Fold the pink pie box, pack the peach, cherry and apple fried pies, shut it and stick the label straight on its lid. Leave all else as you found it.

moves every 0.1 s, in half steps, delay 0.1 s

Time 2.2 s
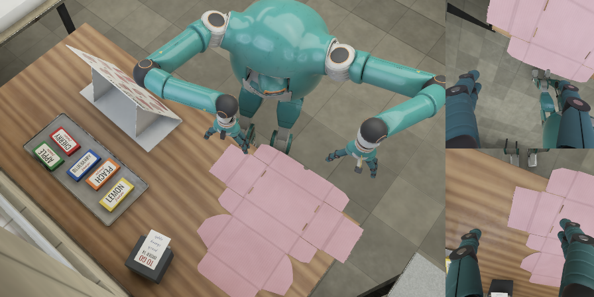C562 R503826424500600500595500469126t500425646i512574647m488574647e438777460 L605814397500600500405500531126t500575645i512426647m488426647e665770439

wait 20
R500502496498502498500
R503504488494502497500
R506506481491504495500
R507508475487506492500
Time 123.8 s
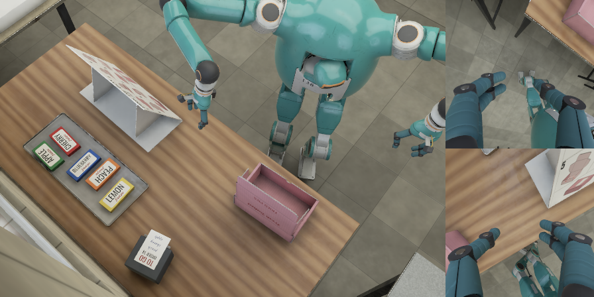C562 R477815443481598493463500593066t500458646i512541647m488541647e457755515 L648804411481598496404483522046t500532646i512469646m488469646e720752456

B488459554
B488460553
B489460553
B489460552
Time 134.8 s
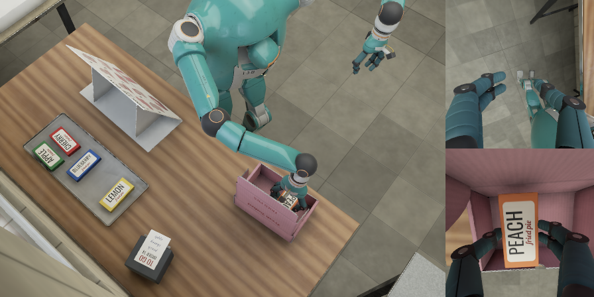C562 R555844374488598484420500559055t500464645i512536646m488536646e495780416 L625804489489598485414483452046t500532646i512469646m488469646e647752570

R498576498
R498558498
R498544500
R498522500
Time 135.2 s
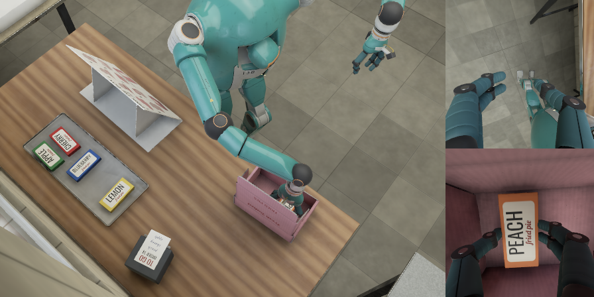C562 R554859373488598484420500559055t500464645i512536646m488536646e497788418 L625804489489598485414483452046t500532646i512469646m488469646e647752570

hold
hold
R500502500500500502500t500512498i500490499m500490499
R500504500t500504500i500497500m500497500
Rt500499500i500501500m500501500
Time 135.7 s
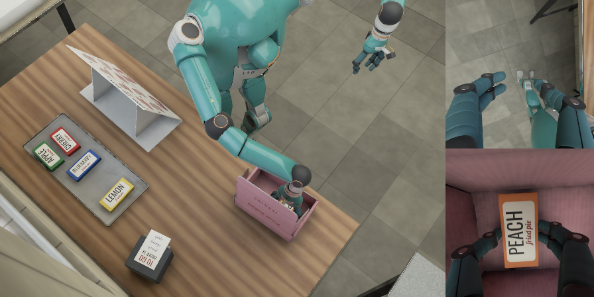C562 R554861373487598483420500559055t500464645i512536647m488536646e498789419 L625804489489598485414483452046t500532646i512469646m488469646e647752570

R500500500t500498500i500502500m500502500
R500478500t500497500i500504500m500504500
R500448498t500497500i500504500m500505500
R500416498i500503500
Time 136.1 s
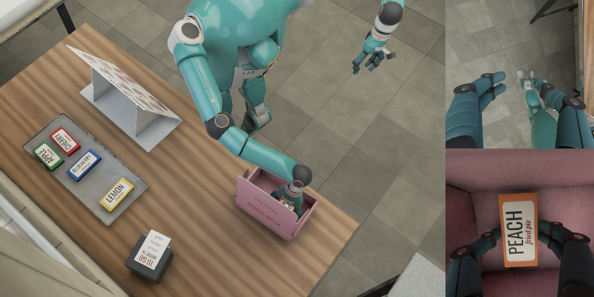C562 R554859373487598484420499559060t500461646i512538647m488538646e497789419 L625804489489598485414483452046t500532646i512469646m488469646e647752570

R500404504t500498500m500502500
R503414523
R506434547
R501462577
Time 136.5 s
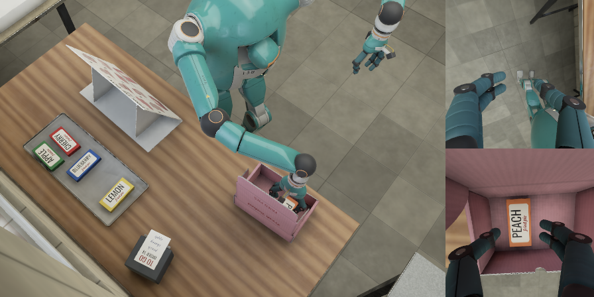C562 R554841375488598483419500559065t500459646i512541647m488541646e494779416 L625804489489598485414483452046t500532646i512469646m488469646e647752570

R488482595500502500500
R454494597502504500500
R423496587502504500500
R403498583502506500500
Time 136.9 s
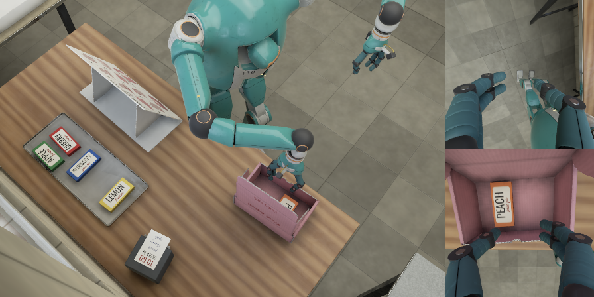C562 R550835394487598482420500560065t500458646i512541647m488541646e483777413 L625804489489598485414483452046t500532646i512469646m488469646e647752570

R397498580502506500500
R397498570502508500500
R394498557502508500500
R385496530502512502500
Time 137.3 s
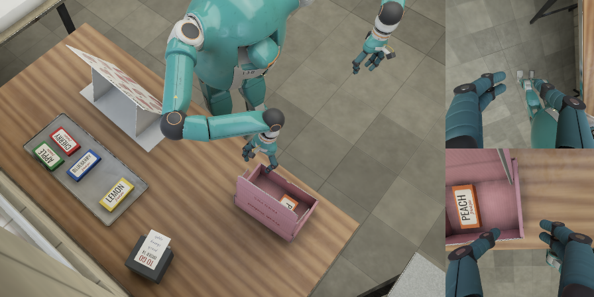C562 R528834410487598482423501563065t500458646i512541647m488541646e461776412 L625804489489598485414483452046t500532646i512469646m488469646e647752570

R377494503502516502500
R375494484502518500500
R372492474502518500500
R373492470502518502500
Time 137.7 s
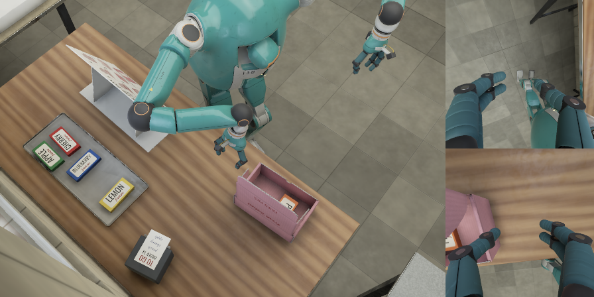C562 R502833412485598484430501571065t500458646i512541647m488541646e436771418 L625804489489598485414483452046t500532646i512469646m488469646e647752570

R373492470502518502500
R373490470500518502500
R373490470500518502500
R373490470500518502500
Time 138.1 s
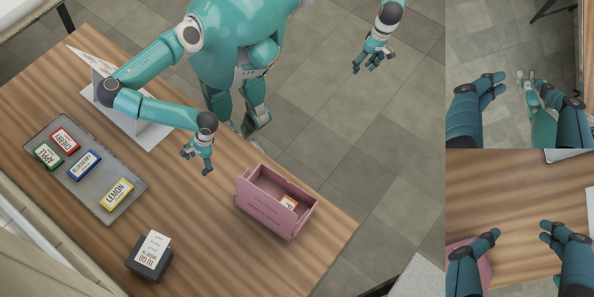C562 R472831405482598487441500581065t500458646i512541647m488541646e411757438 L625804489489598485414483452046t500532646i512469646m488469646e647752570

R371490472500518500500
R372492476498518500500
R373492480498522502500
R376492493500526502500e481464558
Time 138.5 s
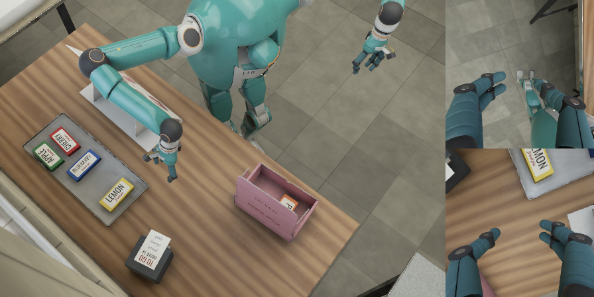C562 R447830399481598489451500587065t500458646i512541647m488541646e404748450 L625804489489598485414483452046t500532646i512469646m488469646e647752570

R378494507500530502500
R382496524500536502500
R384498538500540502500
R387496546500542502500
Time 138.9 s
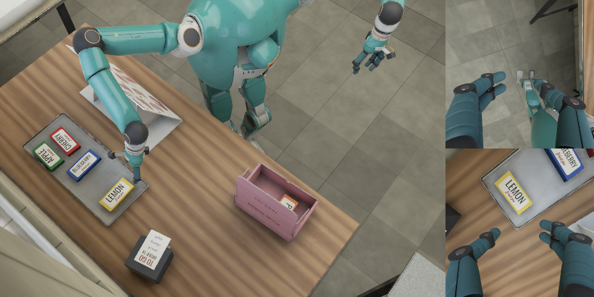C562 R421829400478597494473500596065t500458646i512541647m488541646e401740462 L625804489489598485414483452046t500532646i512469646m488469646e647751570

R388498555500546502500e498474552
R390500559500548502500e498478548
R392500559500546502500e501482540
R394500561500544502500e502484534
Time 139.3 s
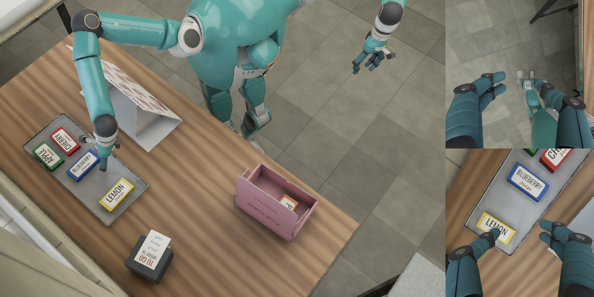C562 R397828411477597502506500600065t500458646i512541647m488541646e400734473 L625804489489598485414483452046t500532646i512469646m488469646e647752570

R400504562500542502500e501490526
R402504562500540502500e500494520
R403508565500540502500e496500516
R405508565500538500500
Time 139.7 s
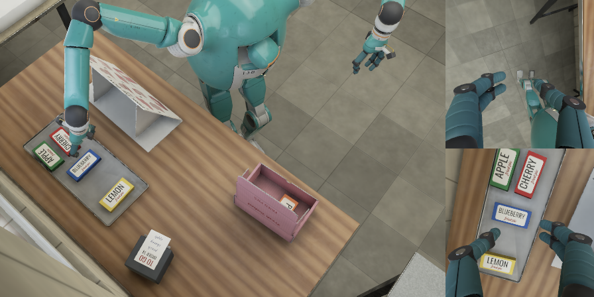C562 R374829424478597509538500593065t500458646i512541647m488541646e400732480 L625804489489598485414483452046t500532646i512469646m488469646e647752570

R407508565500536500500
R409510563500536502500
R418508558500534502500
R449504538500522500500
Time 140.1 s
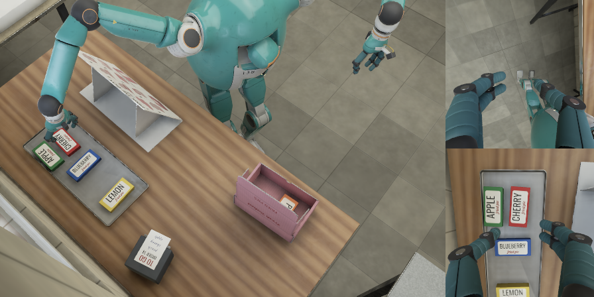C562 R354831437481597515562500578065t500458646i512541647m488541646e399733481 L625804489489598485414483452046t500532646i512469646m488469646e647751570

R482500514
hold
hold
hold
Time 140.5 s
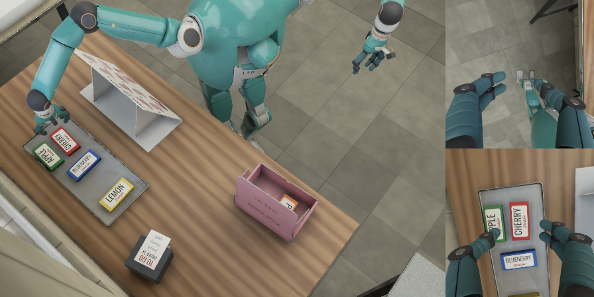C562 R347832442483597516570500572065t500458646i512541647m488541646e398735480 L625804489489598485414483452046t500532646i512469646m488469646e647751570

R498540500e492518487
R498578500e488534470
R498588498500498502500e491538459
R498580500
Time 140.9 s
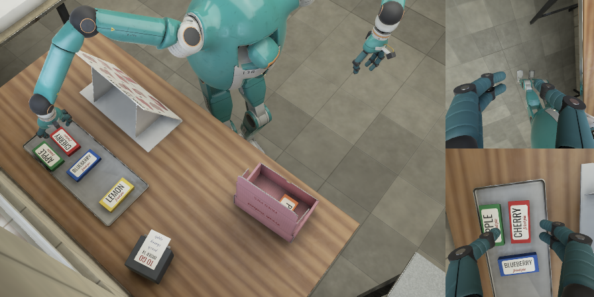C562 R347840442483597517570500572065t500458646i512541647m488541646e396739477 L625804489489598485414483452046t500532646i512469646m488469646e647751570

R500566502500498500500
R500554500e501526456
R500548500e506522452
R500542500e507522457
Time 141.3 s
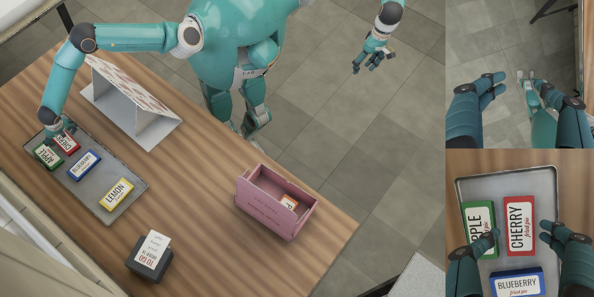C562 R347855442483597516569500572065t500458646i512541647m488541646e396746468 L625804489489598485414483452046t500532646i512469646m488469646e647752570

R500526500
R500510500
hold
hold
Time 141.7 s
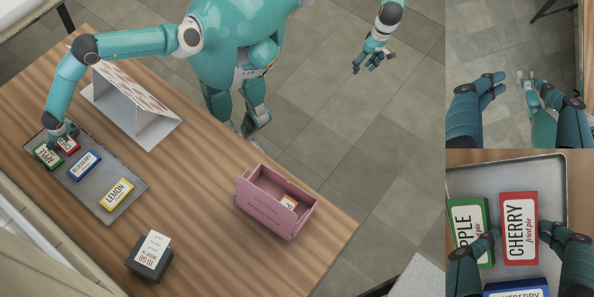C562 R347861442483597517569500572065t500458646i512541647m488541646e397749462 L625804488489598485414483452046t500532646i512469646m488469646e647752570

hold
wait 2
R500498498
hold
hold
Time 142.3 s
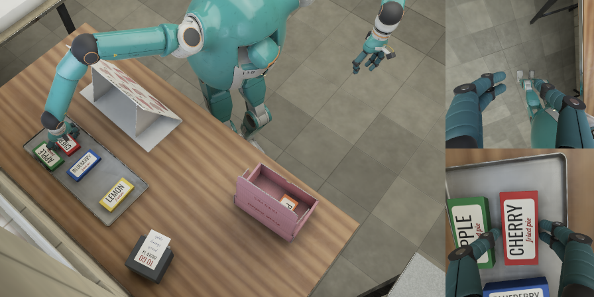C562 R347861442483597516569500572065t500458646i512541647m488541646e397749462 L625804489489598485414483452046t500532646i512469646m488469646e647752570

hold
Rt500505500i500495500m500495500
hold
Rt500505500i500495500m500495500
Rt500504500i500495500m500495500
Rt500506499
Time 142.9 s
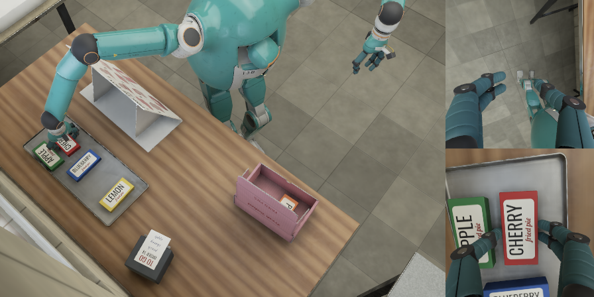C562 R347861442483597516569500572057t500462646i512537647m488537646e397749462 L625804489489598485414483452046t500532646i512469646m488469646e647752570

Rt500512498i500491499m500492499
Rt500518496i500487498m500488498
Rt500517496
Rt500518496i500486497m500486498
Rt500517496
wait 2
R500480500
R500444500e502462532
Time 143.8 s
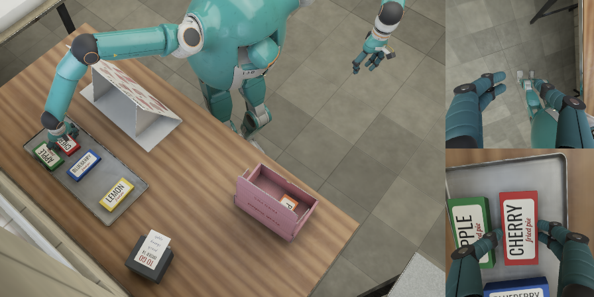C562 R347861442483597516569500572055t500464645i512536647m488536646e397749462 L625804489489598485414483452046t500532646i512469646m488469646e647752570

R502418502t500516497i500487498m500487498
R506412499500498500500
R518420488500494500500
R533434476502488500500
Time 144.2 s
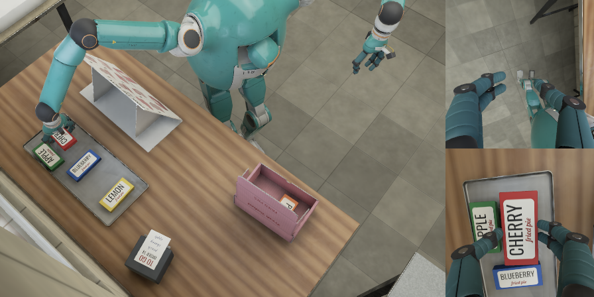C562 R348844442482597516568501573055t500464645i512536647m488536646e399737473 L625804489489598485414483452046t500532646i512469646m488469646e647751570

R555450461502480500500
R575466445500470498500
R591478435500464498500e511482507
R599486432500460500500e508490501
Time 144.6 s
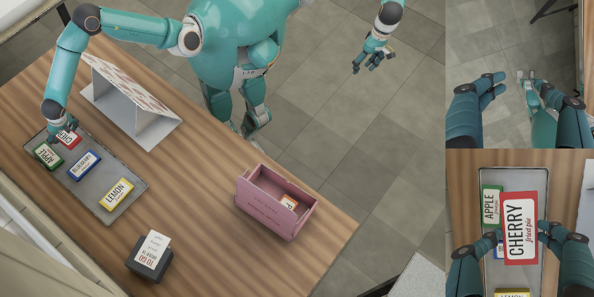C562 R358834434480597514556500583055t500464645i512536647m488536646e402731475 L625804489489598485414483452046t500532646i512469646m488469646e647752570

R603490430500460500500e507494493
R607490433500458498500e504500484
R607494435500456498500e500506480
R609496437500456498500e497514475
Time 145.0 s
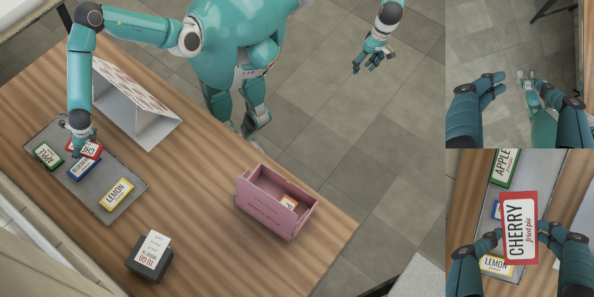C562 R381832419476597507529500596055t500464645i512536647m488536646e403729474 L625804489489598485414483452046t500532646i512469646m488469646e647752570

R610500439500454498500
R612500439500452498500
R614502444500454498500
R613502450500456498500
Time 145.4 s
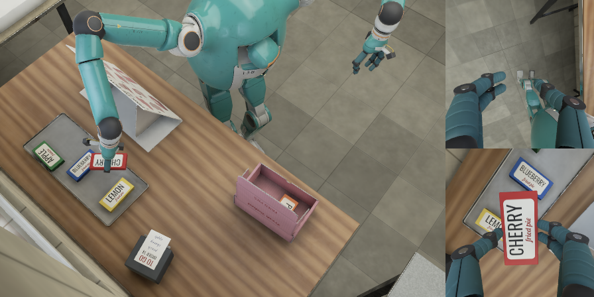C562 R405831406476597499494500600055t500464645i512536647m488536646e403733468 L625804489489598485414483452046t500532646i512469646m488469646e647752570

R616502460500458498500
R616502472500462498500
R591502485500474498500
R545502494
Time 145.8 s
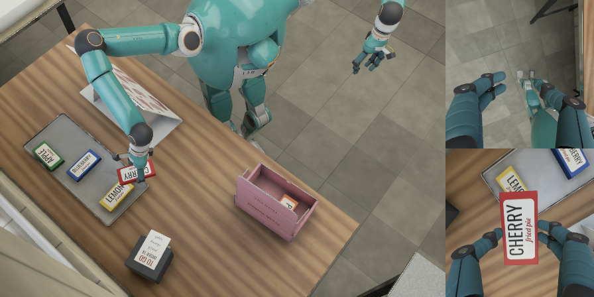C562 R430831398478597492463500593055t500464645i512536647m488536646e403741457 L625804489489598485414483452046t500532646i512469646m488469646e647752570

hold
hold
hold
hold
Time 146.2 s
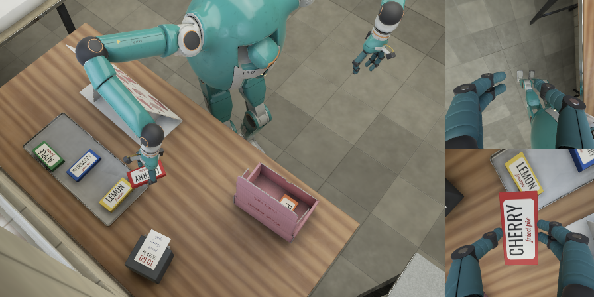C562 R436831397479597491459500591055t500464645i512536647m488536646e403744454 L624804489489598485414483452046t500532646i512469646m488469646e647751570

R552502506500490500500
R605504513500480500500
R630504520500478500500
R632504525500480500500
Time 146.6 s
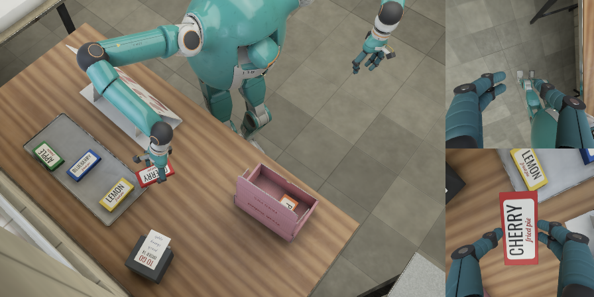C562 R446832399480597489452500588055t500464645i512536647m488536646e404748450 L624804489489598485414483452046t500532646i512469646m488469646e647751570

R629506528500482500500e544568421
R629506530500482500500
R628504528500482500500
R628504528500482500500
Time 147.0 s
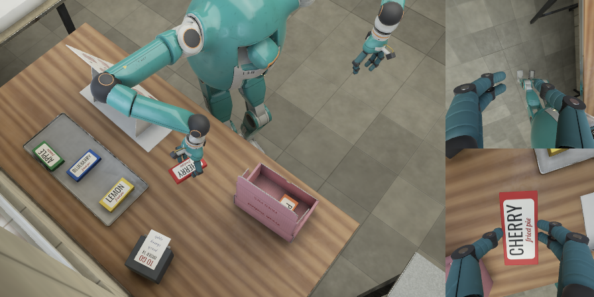C562 R474833405481597486440500580055t500464645i512536647m488536646e414763433 L624804489489598485414483452046t500532646i512469646m488469646e647752570

R629506530500482500500
R629506530500482500500
R626506526500484500500e621522451
R625506518500484500500e624506463
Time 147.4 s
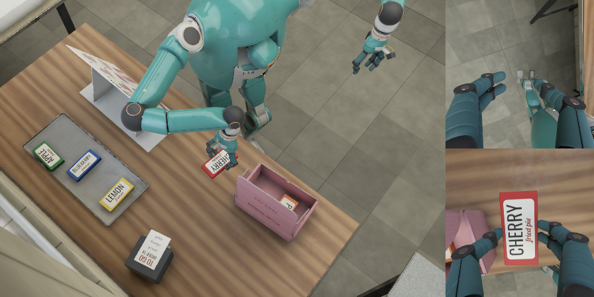C562 R501834412483597483430500571055t500464645i512536647m488536646e437777418 L625804489489598485414483452046t500532646i512469646m488469646e647752570

R618504493500484500500e614498474
R609508467500488500500e603490483
R602506442500490498500e594490492
R594502427500492498500
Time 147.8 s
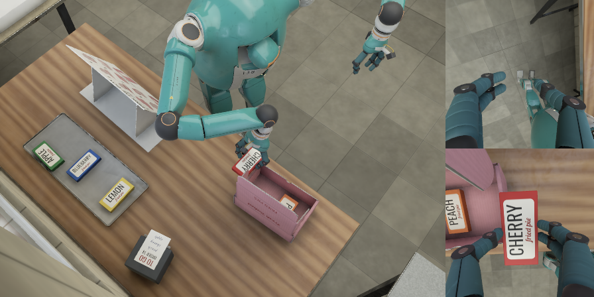C562 R527835411484597482423499564055t500464645i512536647m488536646e462777412 L625804489489598485414483452046t500532646i512469646m488469646e647752570

R564504419498494498500
R532508417498496498500
R496514419
R472526430
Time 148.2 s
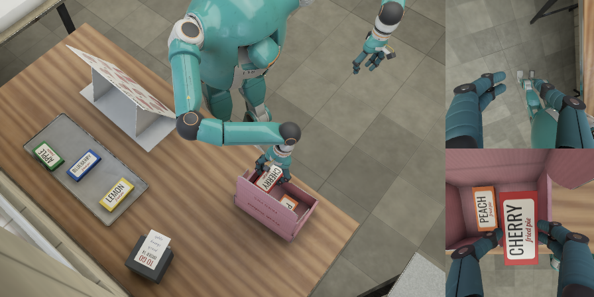C562 R542836395485597481420499560055t500464645i512536647m488536646e477777412 L625804489489598485414483452046t500532646i512469646m488469646e647751570

R473554456
R486580482
R496584498
R498574500
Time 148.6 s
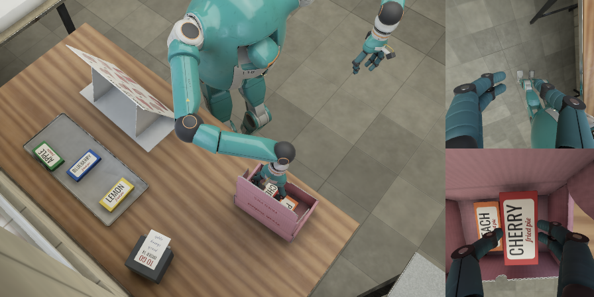C562 R539847385486597481420500560055t500464645i512536647m488536646e475782413 L624804489489598485414483452046t500532646i512469646m488469646e647751570

R500556500
R498540500
R500520500500498500500
hold
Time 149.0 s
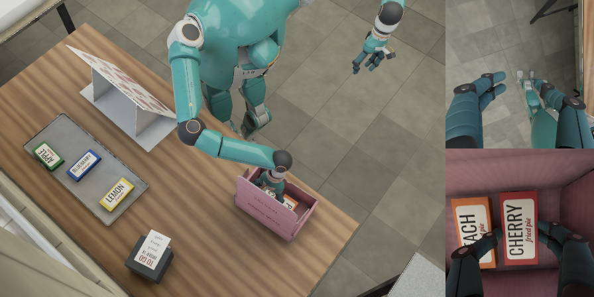C562 R539860385486597481420500560055t500464645i512536646m488536646e476789414 L625804489489598485414483452046t500532646i512469646m488469646e647751570

hold
hold
R498508502500500502500t500511498i500490499m500490499
Rt500504500i500497500m500497500
